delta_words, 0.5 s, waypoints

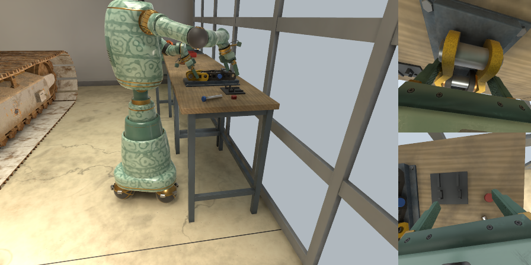R 201 283 1421, 38 91 18, 35 4 -93, 110. L -17 370 1689, 49 87 10, -19 -1 98, 91. Base. Camera 1281, 1 44 90, 100 -2 0

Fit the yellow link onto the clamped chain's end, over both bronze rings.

R left 1 up 1 tipaway 0 open 1 L up 1 tipaway 0 open 17 B500500500
